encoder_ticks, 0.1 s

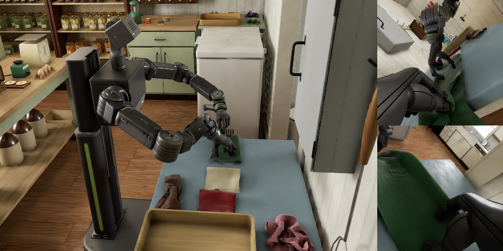R joints 72 36 -92 110 38 -66 68, 515 -56 773, 0 0 -100, 96 28 0, 46, tips 13 10 105, 20 68 105, 5 69 105, -8 34 55, -18 33 50. L joints 58 56 -79 96 137 -35 -79, 495 119 786, 11 -46 -88, -20 86 -47, 0, tips 12 -36 106, 21 -42 106, 2 -39 106, -8 -36 47, -18 -35 43. Torso joints 617. Base. Camera 561 -1469 1675, -13 87 -47, 99 13 -3
2867,2458,1002,3295,2477,1296,2825,46,13,10,105,20,68,105,5,69,105,-8,34,55,-18,33,50,2706,2686,1145,3145,3606,1647,1149,0,12,-36,106,21,-42,106,2,-39,106,-8,-36,47,-18,-35,43,617,0,0,2048

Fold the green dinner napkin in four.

2865,2465,1002,3298,2477,1299,2823,47,13,9,105,20,68,105,6,68,105,-8,34,55,-18,33,49,2707,2686,1144,3146,3605,1648,1150,0,13,-53,100,18,-35,103,4,-32,102,-9,-35,47,-18,-35,43,618,0,0,2048
